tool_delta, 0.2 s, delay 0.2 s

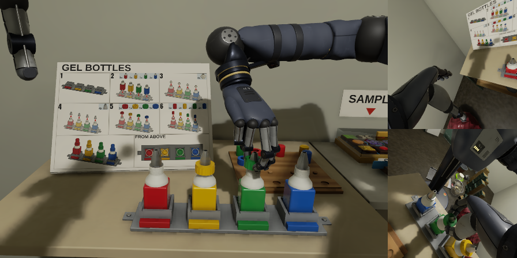R 115 221 505, 0 100 0, 39 0 -92, 28, tips 15 25 124, 24 68 125, 6 68 125, -10 43 56, -22 41 51. L -179 28 284, 0 100 0, 75 0 -66, 96, tips 15 12 123, 21 -106 124, 4 -106 125, -13 -107 122, -28 -104 102. Base. Camera 351, 1 31 95, 100 -2 0

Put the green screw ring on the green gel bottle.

R500500503500500501485t501516496i499492498m500491497r500500500l500500500 L500500500 B500500500
